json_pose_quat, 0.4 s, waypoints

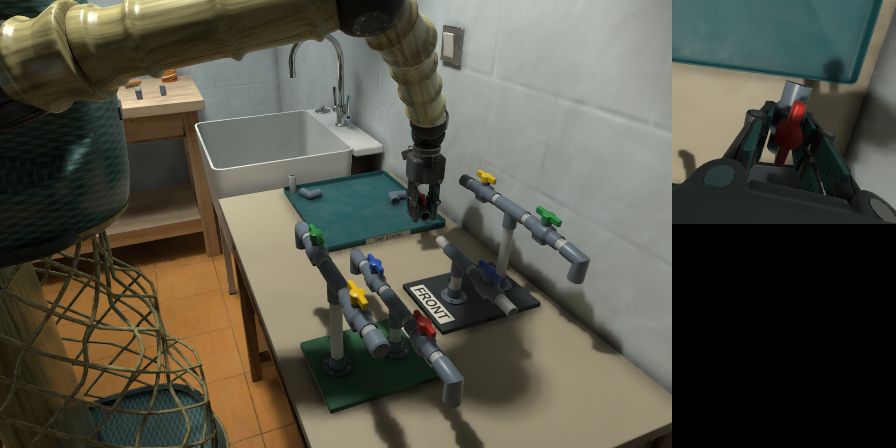R 837 -109 106, 0 2 -100, 99 -16 0, 32. Base. Camera 277 -1031 653, 30 82 -48, 94 -35 -2
{"arm": {"position": [0.837, -0.109, 0.106], "rotation": [0.006, -0.763, -0.646, -0.006], "gripper": 0.032}, "base": [0.000, 0.000, 0.000]}

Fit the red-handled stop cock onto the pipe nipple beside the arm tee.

{"arm": {"position": [0.796, -0.209, 0.113], "rotation": [0.012, -0.710, -0.704, -0.005], "gripper": 0.001}}
